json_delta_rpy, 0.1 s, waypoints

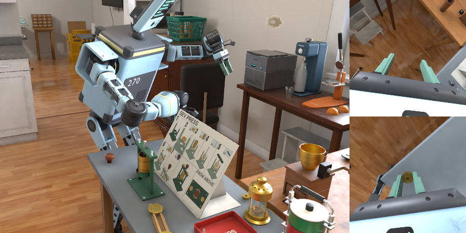R 384 -21 48, 1 0 -100, 58 -81 0, 27. L 490 309 346, 49 7 -87, 13 -99 0, 70. Base. Camera 1256 -1373 765, -52 78 -35, 83 56 2

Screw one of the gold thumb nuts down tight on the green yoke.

{"right": {"position": {"x": -7.2, "y": -34.7, "z": 92.3}, "rotation": {"roll": 0.0, "pitch": 0.4, "yaw": 6.6}, "grip": 0.00}, "left": {"position": {"x": 0.0, "y": -0.9, "z": 0.4}}, "base": {"forward": 0.0, "left": 0.1, "turn_left": 0.0}}
